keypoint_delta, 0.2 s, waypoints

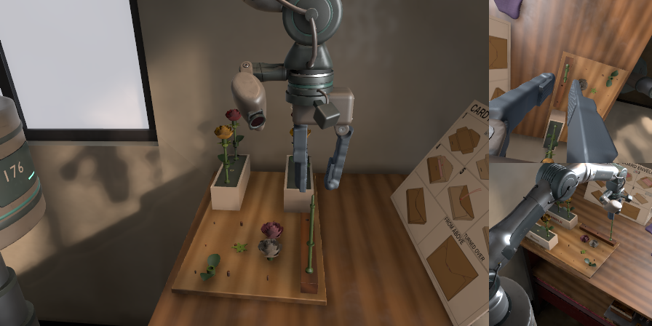R 90 263 499, 0 100 0, -99 0 15, 28. Base. Camera 1302, -2 41 91, 100 4 0

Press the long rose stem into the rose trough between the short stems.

R501525499499501500499501499 B500500500
